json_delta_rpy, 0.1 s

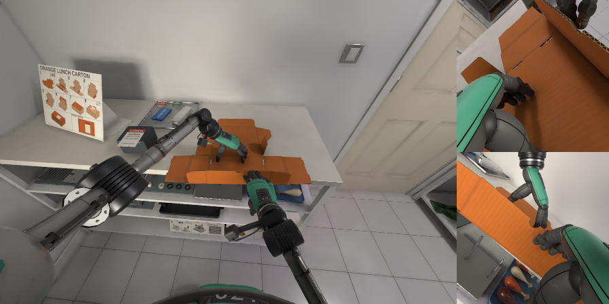R 390 -49 938, 44 9 -89, 88 17 45, 96, tips 16 -12 123, 22 106 124, 4 106 125, -12 105 122, -27 101 104. L 564 24 916, 0 -1 -100, -2 100 -1, 89, tips 15 6 125, 21 -99 125, 4 -98 124, -12 -100 122, -28 -98 106. Base. Head 3 43. Camera 91 5 1426, 71 4 -70, 6 -100 0

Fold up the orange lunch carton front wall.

{"right": {"position": {"x": 5.3, "y": 1.6, "z": 0.8}, "rotation": {"roll": -0.3, "pitch": 1.7, "yaw": -1.6}}}
